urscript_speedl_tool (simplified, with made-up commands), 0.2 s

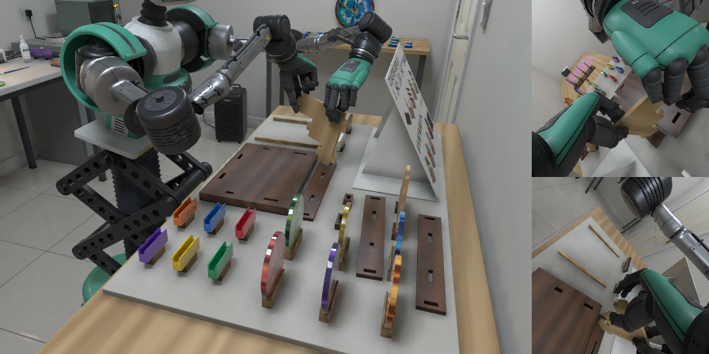R 86 336 1048, 22 96 -14, 40 4 91, 36, tips 14 21 125, 24 72 126, 7 72 125, -10 41 65, -22 39 59. L 171 343 978, -3 100 -3, 66 4 75, 3, tips 15 -37 124, 23 -55 125, 6 -55 125, -10 -42 56, -22 -42 51. Base. Camera 501, 0 46 89, 100 -1 0

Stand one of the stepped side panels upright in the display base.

right: speedl(in_tool([-0.006, -0.001, -0.005, 0.13, -0.64, 0.18]), a=5)
right: rq_move(160)
right: set_thumb([0.000, 0.000, 0.000])
right: set_index([0.000, 0.000, 0.000])
right: set_middle([0.000, 0.000, 0.000])
right: set_ring([0.000, 0.000, 0.000])
right: set_little([0.000, 0.000, 0.000])
left: speedl(in_tool([0.000, 0.000, 0.000, 0.00, 0.00, 0.00]), a=5)
left: rq_move(255)
left: set_thumb([0.000, 0.000, 0.000])
left: set_index([0.000, 0.000, 0.000])
left: set_middle([0.000, 0.000, 0.000])
left: set_ring([0.000, 0.000, 0.000])
left: set_little([0.000, 0.000, 0.000])
set_base([0.000, 0.000, 0.00])
